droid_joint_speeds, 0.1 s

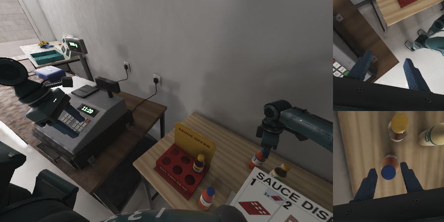R joints 75 24 -88 59 71 -90 138, 574 -232 136, -4 -23 -97, -98 20 0, 46. L joints 95 115 -86 125 107 -84 -47, 276 429 306, 20 -28 -94, -84 -54 -2, 61. Torso joints 490. Base. Camera 108 33 628, 71 30 -64, 39 -92 0

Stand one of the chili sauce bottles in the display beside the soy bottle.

[0.00, 0.00, 0.00, 0.00, 0.00, 0.00, 0.00, 0.59, 0.00, 0.00, 0.00, 0.00, 0.00, 0.00, 0.00, 0.44, 0.000, 0.000, 0.000, 0.00]
